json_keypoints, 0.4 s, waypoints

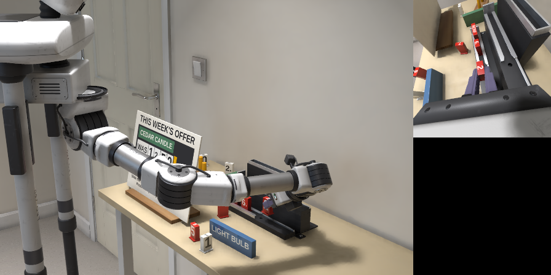R 752 12 77, -46 63 -62, 81 59 -1, 13. Base. Camera 617 -1460 753, -3 95 -31, 100 3 0
{"arm": {"points": [807.7, -63.8, 151.3, 738.7, 2.5, 77.0, 765.2, 21.7, 76.8]}, "base": [0.0, 0.0, 0.000]}

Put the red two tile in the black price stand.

{"arm": {"points": [801.4, -46.6, 123.7, 735.6, 20.2, 48.1, 751.2, 32.7, 48.2]}, "base": [-0.1, 0.1, 0.000]}
